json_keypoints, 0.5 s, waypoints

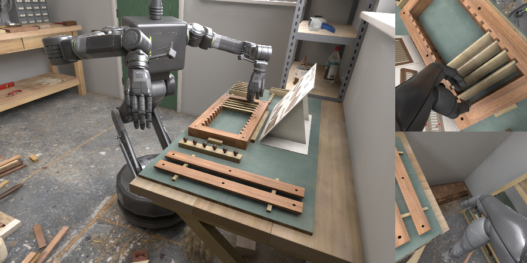R 590 -334 986, 0 0 -100, 91 -41 0, 96, tips 15 -12 123, 21 106 124, 4 106 125, -13 107 122, -28 104 102. L 413 335 868, -24 41 -88, -45 76 48, 29, tips 15 -25 124, 24 -69 125, 7 -68 125, -10 -40 66, -21 -39 59. Base. Camera 1270 -648 1333, -70 53 -47, 58 81 5
{"right": {"points": [590.2, -334.4, 1106.4, 537.3, -310.5, 986.4, 643.2, -357.9, 986.4], "thumb": [14.9, -12.1, 123.1], "index": [21.1, 105.7, 124.2], "middle": [3.9, 106.3, 125.3], "ring": [-12.5, 106.7, 121.6], "little": [-28.2, 104.4, 102.2]}, "left": {"points": [442.3, 285.7, 973.8, 402.2, 353.4, 880.0, 424.0, 316.5, 856.7], "thumb": [15.1, -24.8, 124.2], "index": [23.9, -68.8, 125.2], "middle": [6.6, -68.4, 125.3], "ring": [-10.3, -40.3, 66.2], "little": [-21.3, -39.2, 59.3]}, "base": [0.0, 0.0, 0.000]}

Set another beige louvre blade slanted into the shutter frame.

{"right": {"points": [590.9, -334.3, 1106.0, 537.8, -310.5, 986.1, 643.7, -357.8, 985.9]}, "left": {"points": [404.9, 505.7, 986.5, 373.5, 558.0, 880.4, 397.0, 518.2, 865.0], "thumb": [14.8, -24.7, 124.0], "index": [24.0, -69.2, 124.9], "middle": [6.5, -68.4, 125.3], "ring": [-10.4, -40.3, 65.5], "little": [-20.9, -39.2, 59.5]}, "base": [0.0, -0.1, 0.000]}
